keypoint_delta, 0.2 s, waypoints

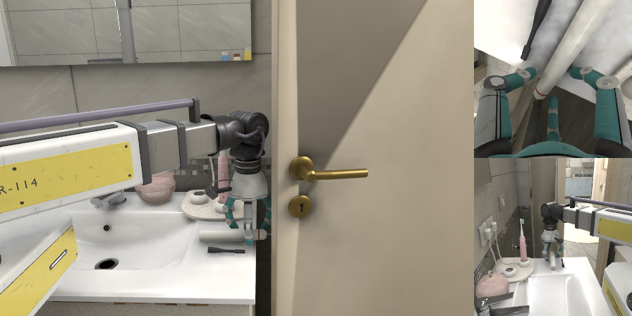R 18 409 743, 0 100 0, 6 0 100, 62, tips 0 -39 147, 34 20 147, -34 20 147. Camera 432, -1 30 95, 100 3 0

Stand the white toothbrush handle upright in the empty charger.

R500503500500500495500500504t500500500i500500500m500500500
